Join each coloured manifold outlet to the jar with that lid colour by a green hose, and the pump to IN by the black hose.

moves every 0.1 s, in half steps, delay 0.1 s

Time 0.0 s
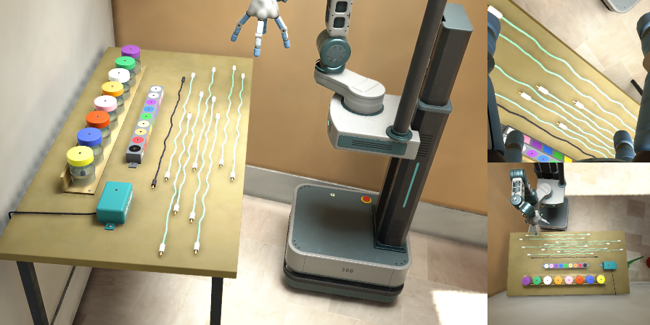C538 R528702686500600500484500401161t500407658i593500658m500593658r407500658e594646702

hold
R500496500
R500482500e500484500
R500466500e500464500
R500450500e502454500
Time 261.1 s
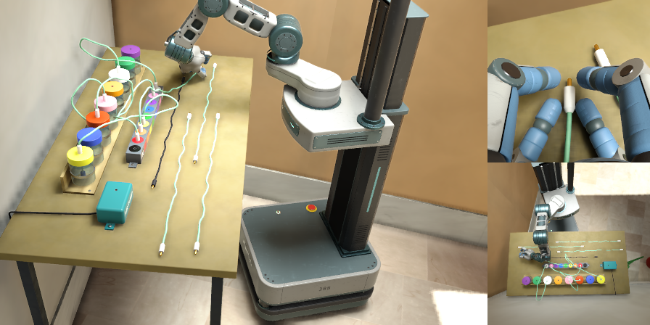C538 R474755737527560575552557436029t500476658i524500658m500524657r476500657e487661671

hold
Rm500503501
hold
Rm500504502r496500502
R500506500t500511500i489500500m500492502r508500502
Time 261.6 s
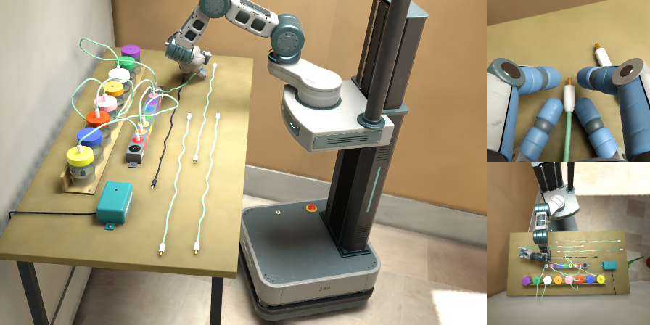C538 R474756737527560575552557436028t500476658i524500658m500522656r478500656e488662672

R500510500500502498500t500503499i495500498m500498500r502500500
Rt500505497i491500496m500494497r506500497
Rt500502497i494500496m500495496r505500496
Rt500503498i495500497
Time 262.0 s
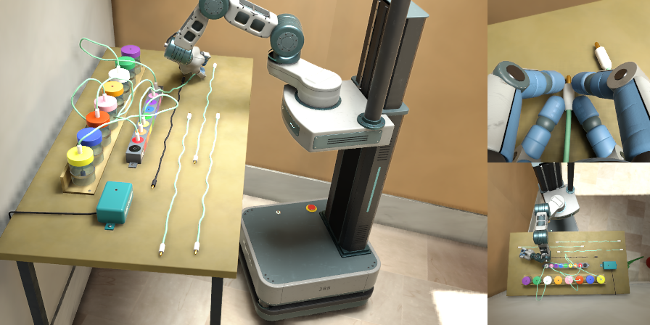C538 R474756737528560575551557436018t500482656i516500655m500518656r482500656e488663672

R500498500
R500488500
R500476500
R498456496
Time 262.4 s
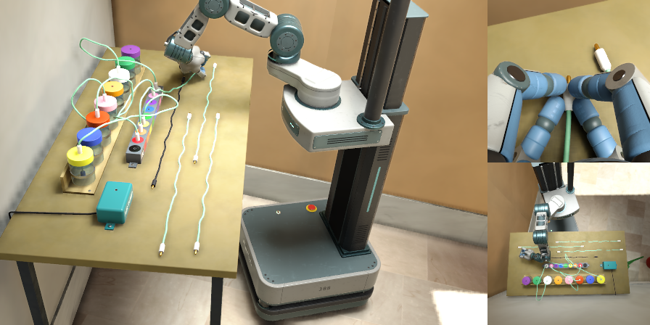C538 R474755737528560575552557436016t500484655i513500653m500519656r481500656e488662672

R493436491
R493442489
R495468492
hold
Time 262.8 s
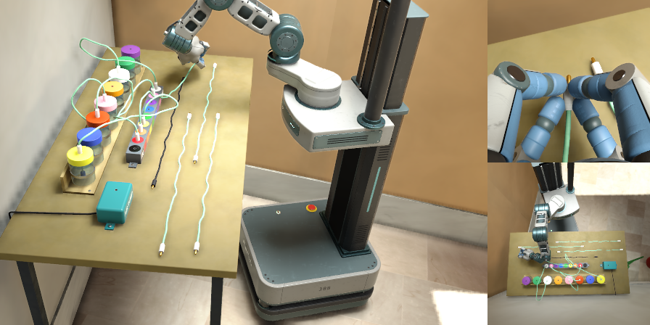C538 R473744735528560575551557436016t500484655i513500653m500519656r481500656e491655670

hold
hold
hold
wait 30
R495486486
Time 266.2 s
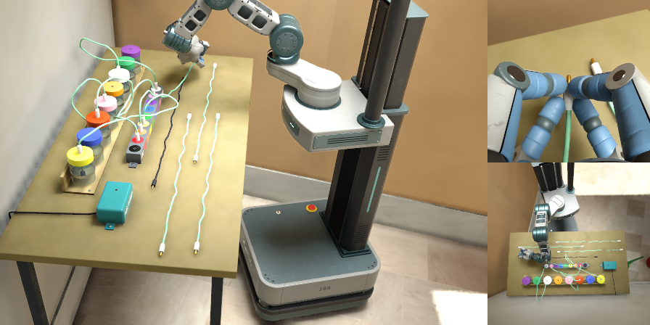C538 R472744735528560575552557436016t500484655i513500653m500519656r481500656e491655670

R492472473
R487460459
R486454453
R487458457
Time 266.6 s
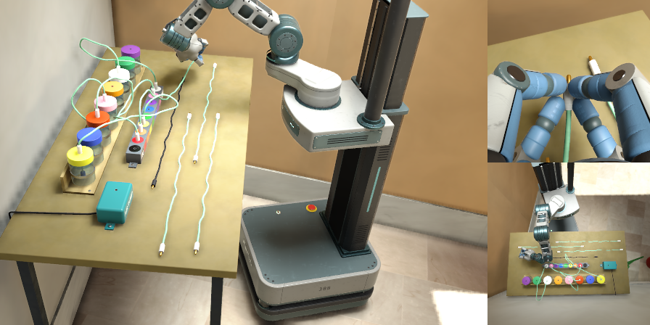C538 R471739730528560575552557436016t500484655i513500653m500519656r481500656e492652667

R489468467
R495484484
R498494494
hold
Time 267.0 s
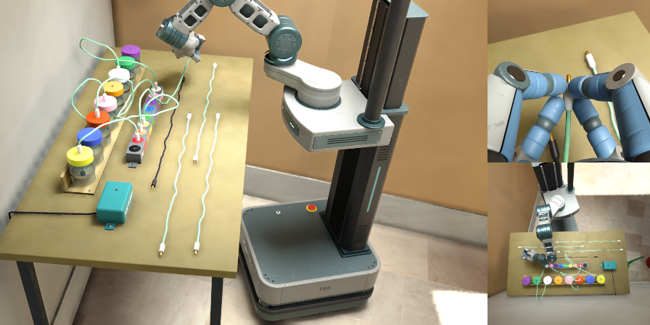C538 R469732724528560575552557436016t500484655i513500653m500519656r481500656e493649662

hold
hold
hold
R495486486500500502500
R490468471498500504500
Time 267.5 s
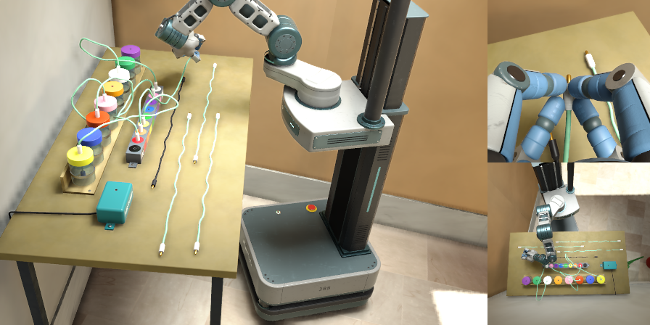C538 R469732723528560575552557436016t500484655i513500653m500519656r481500656e493649662

R480442447494502521500
R471426432487504539500
R464418427482506554500
R460420427477506560500e599438514
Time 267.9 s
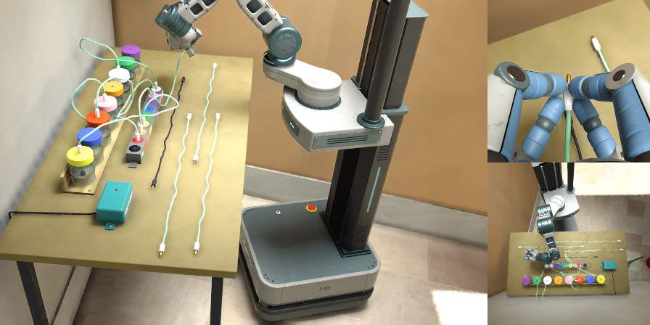C538 R463720712517568571539562432016t500484655i513500653m500519656r481500656e501640658

R456426429475508562500e596452523
R455430435473512562500
R453436436469514559500
R449442436466516557500t500501500i499500500m500495498r505500498
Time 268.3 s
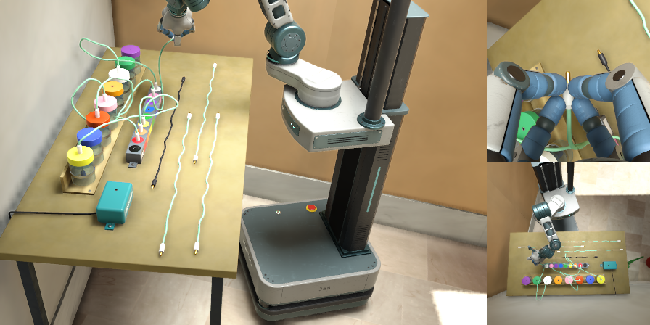C538 R453705697487581558506559419013t500484655i513500653m500516655r484500655e520629662

R447444438464518555500
R445446436462518553500t500499503i504500504m500503503r498500503
R438450431458518551500t500499503i503500504m500503504r497500504
R432456427456520548500t500501502m500501503r499500503
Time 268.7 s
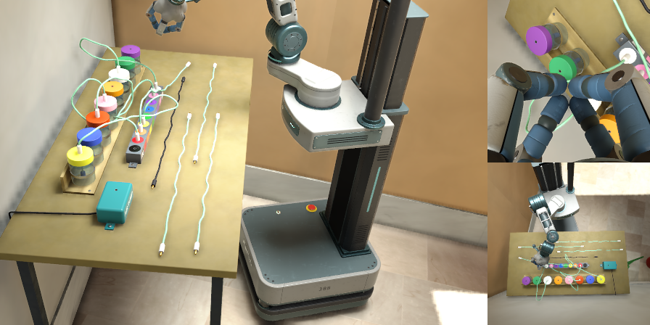C538 R441693683461583540477533409013t500484656i514500655m500515655r485500655e532625666

R424466422451524544500t500503500i499500501m500498501r502500501
R417484416449524538500t500503498i496500498m500496498r504500498
R413518417448524532500t500501500i501500500m500499500r501500500
R416554424450524526500t500502499i496500498m500496498r504500498
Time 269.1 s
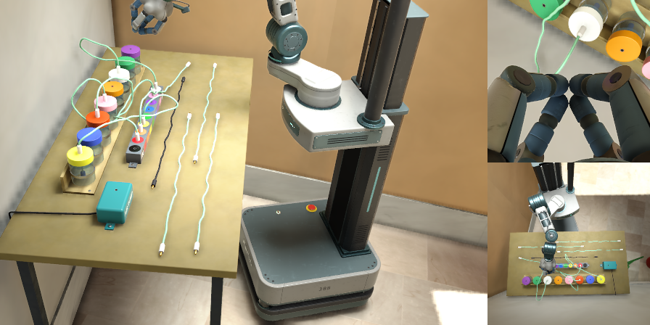C538 R425688666442579521457492410008t500487656i513500656m500514657r486500656e532625666

R427590438453522520500t500505498i493500496m500492496r508500496
R444612452459520513500i492500496
R464622473467516509500t500501499i497500499m500497499r502500499e444536496
R479618486476512506500t500499500i499500500m500499500r501500500e452540500
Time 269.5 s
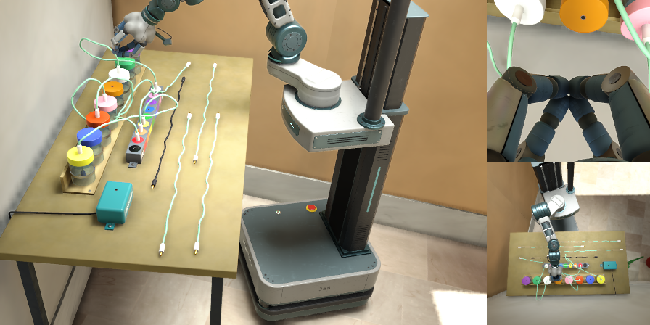C538 R411706654435575507446460426004t500489656i511500655m500511655r489500655e520630663

R492596497486506503500m500499500
R498568498t500501500
R500538500t500501500r501500499
Rt500504498i495500497m500494497r505500497
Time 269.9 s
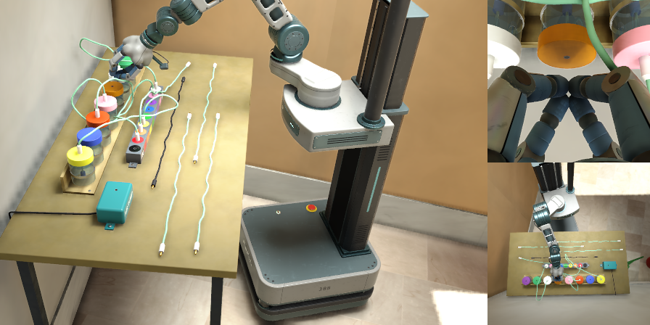C538 R409723652433574503444453432006t500487656i512500656m500512656r488500656e512636663

Rt500498501i503500501m500502501r498500501
Rt500501500i499500500m500498499r502500500
Rt500503498i494500497m500493497r507500497
R502498502t500504498
R518478503504498500500t500500499i498500498m500498498r502500498
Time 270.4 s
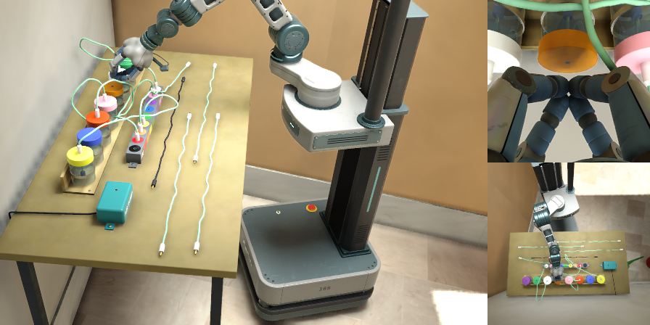C538 R409724652433574503444453432004t500488656i511500655m500511656r489500656e512637663

R539454507510496499500t500492501i507500501m500507500r493500500
R569436515522490496500t500488501i512500502m500513501r487500501
R594436523531484492500t500489502i512500502m500512502r488500502
R613452533541480487500t500494501
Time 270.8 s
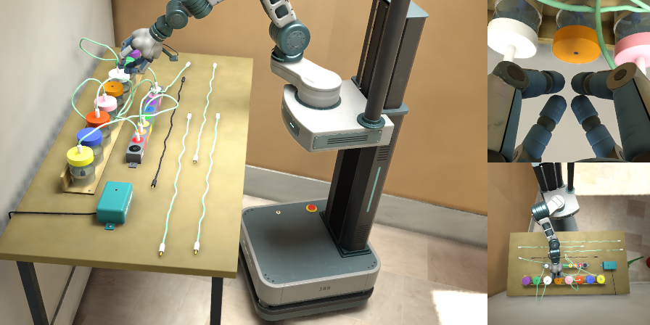C538 R419714655434575508447461424022t500479657i519500657m500519656r481500656e520631664

R620472545547476482500
R617496555550474474500
R608512566552474468500
R586524575551476464500
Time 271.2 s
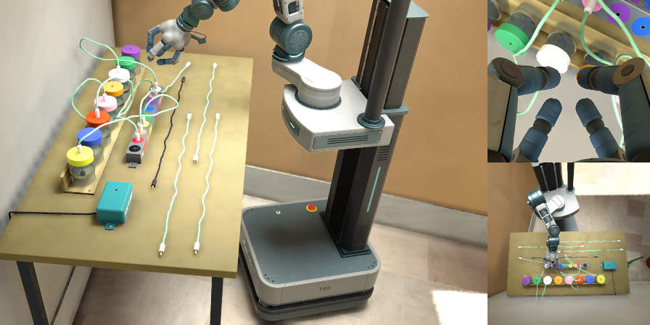C538 R443710664442579522459496409030t500475657i525500657m500524658r476500657e538625668

R567532583551476458500
R547538589549478454500
R531542590544478450500
R517542591540480449500
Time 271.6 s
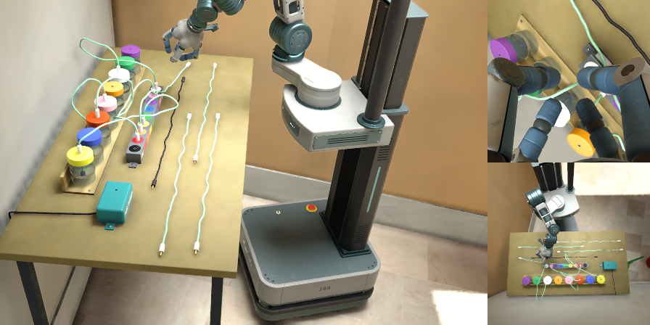C538 R457716682461582541480536409030t500475657i525500657m500524658r476500657e540624669

R507540590538482447500
R497540591536482445500
R491540593533484441500e390552483
R487542595531486441500e383566487
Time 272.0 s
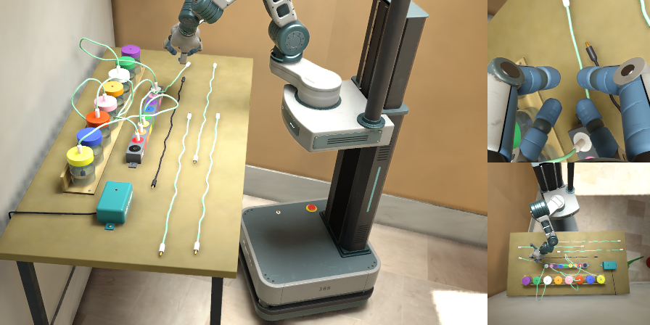C538 R459724701486580558512560421030t500475657i525500657m500524658r476500657e524629665

R486548597529488441500e377580492
R486558599527490442500
R488566597524492444500
R494566575517496459500
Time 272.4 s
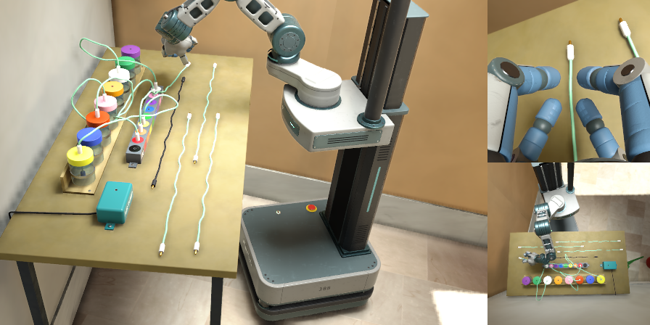C538 R457735722513568572544561434030t500475657i525500657m500524658r476500657e499645664

R500556548510498473500
R502532524507498487500
hold
hold
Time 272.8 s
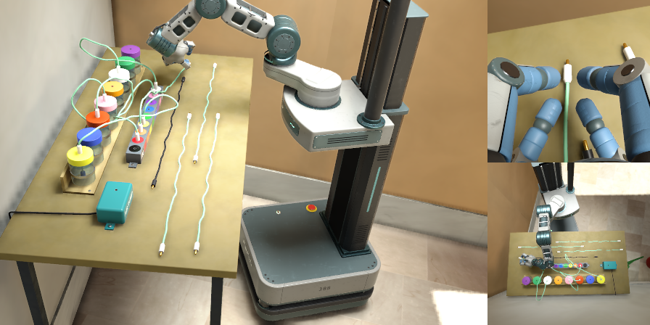C538 R457744731524560577556556439030t500475657i525500657m500524658r476500657e485660666

hold
hold
R506512522
R511524543
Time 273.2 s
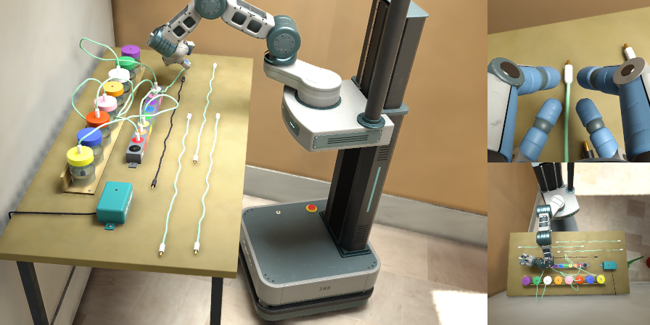C538 R457744731523560577556557439030t500475657i525500657m500524658r476500657e485661665

R515536559498500502500
R515542557
R511540541
R506536524
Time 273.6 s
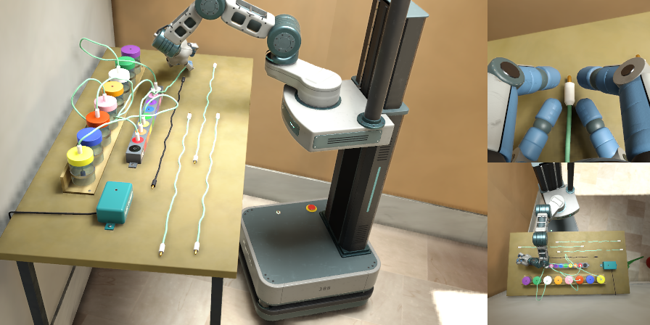C538 R460751743523560576555557439030t500475657i525500657m500524658r476500657e485664673

R501524508
R502514502
R502508500
hold
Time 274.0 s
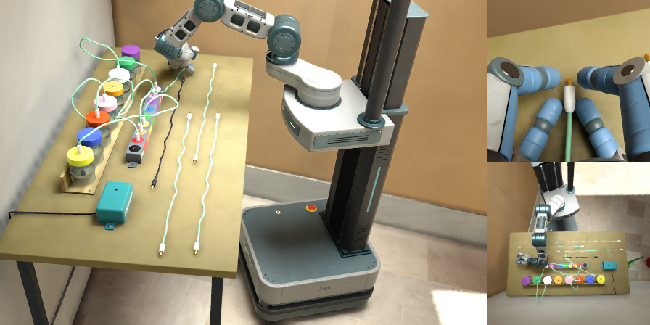C538 R461755744522560577555557439029t500475657i525500657m500523657r477500657e484668675

R500506500m500503501r497500501
Rm500504501
R500506500
Rt500506500i494500500m500498501r503500501
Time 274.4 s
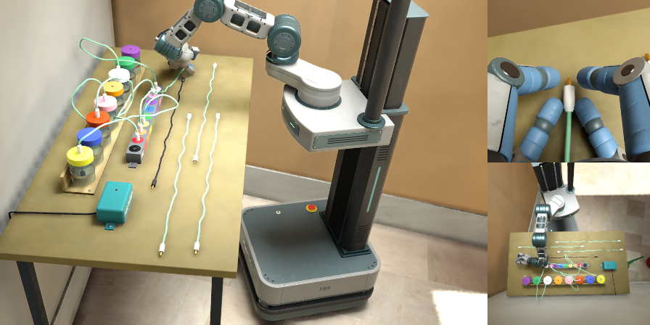C538 R461756744522560577555557439028t500475657i525500657m500522656r478500657e484668675

R500508500t500503500i498500500m500501501r499500501
R500510500t500504498i494500497m500496498r505500498
Rt500506497i490500496m500492497r509500497
Rr508500497
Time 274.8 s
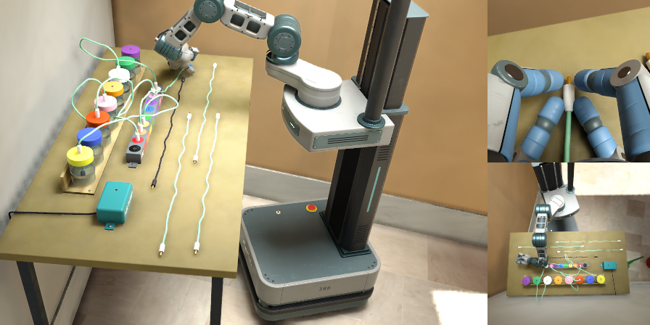C538 R461756744522560577555557439020t500480656i520500656m500519655r481500656e484668675

R500502500
R500496502i498500499
R500482502m500493498r507500497
R500466500m500493497
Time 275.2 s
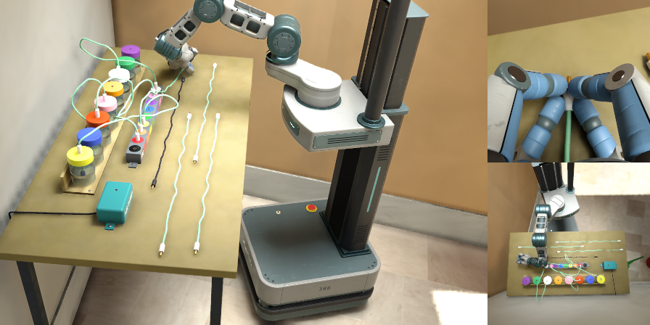C538 R461756745522561576555557439015t500485655i512500653m500519656r482500656e484668675

R497446492
R493436487e517466491
R493454489
R500482496
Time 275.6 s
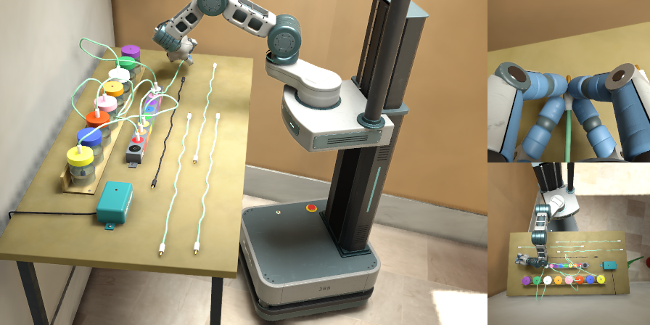C538 R460745743522561576555557439015t500485655i512500653m500518656r482500656e487661674

hold
R500500500
hold
hold
hold
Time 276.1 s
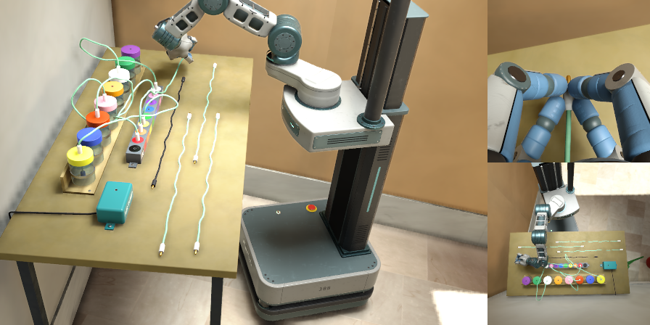C538 R460744743522560576555557439015t500485655i512500653m500518656r482500656e488660674

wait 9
R503498486
R506496469
R506492449
R507490437498500504500
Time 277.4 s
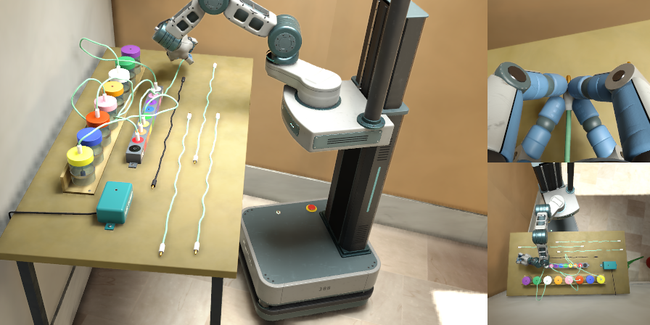C538 R461743739522560577555557439015t500485655i512500653m500518656r482500656e488659672

R508488427495502514500
R510486423492502525500
R510484427488504531500
R509484433486504531500
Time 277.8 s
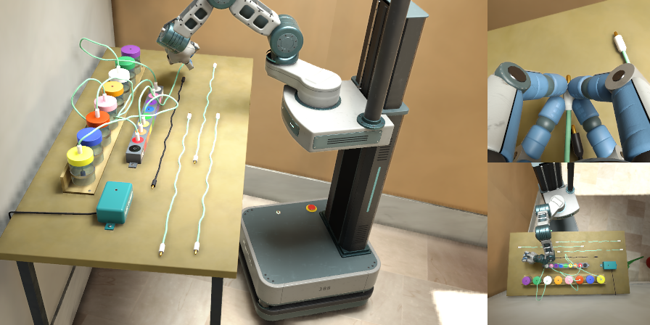C538 R462741723515565574548561437015t500485655i512500653m500518656r482500656e493651665

R507484437486506531500e564454495
R505484439486506531500
R503484442484506531500
R500484444484506531500
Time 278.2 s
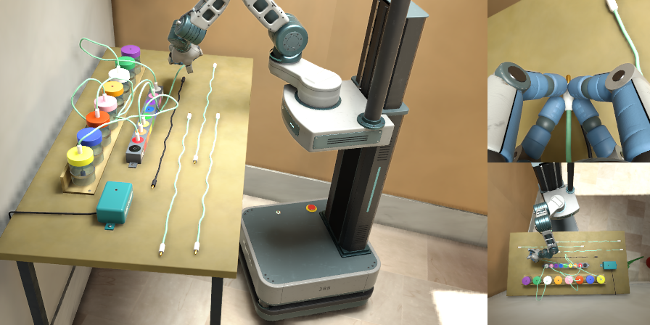C538 R463738710501573568530564430015t500485655i512500653m500518656r482500656e505641662

R498484446484506531500
R500482450482508529500
R498482450482508529500
R496482450482508529500
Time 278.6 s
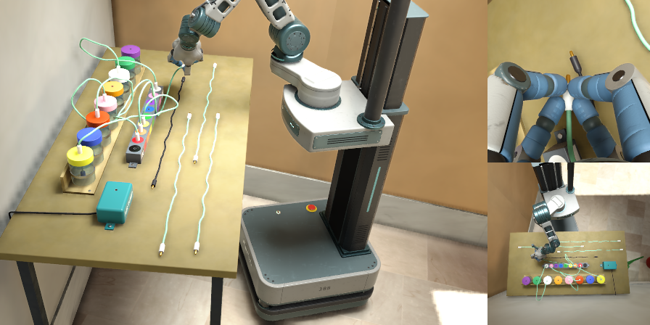C538 R462734699487579559512561422015t500485655i512500653m500518656r482500656e516634662

R494482450482508527500
R492482452480508528500
R492482452480510528500
R492482454482510525500
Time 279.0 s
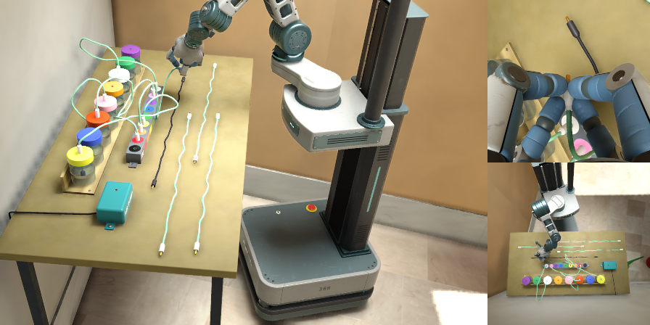C538 R460731688473582550496551414015t500485655i512500653m500518656r482500656e525630663

R494488470489506515500
hold
R498500498498500500500
hold
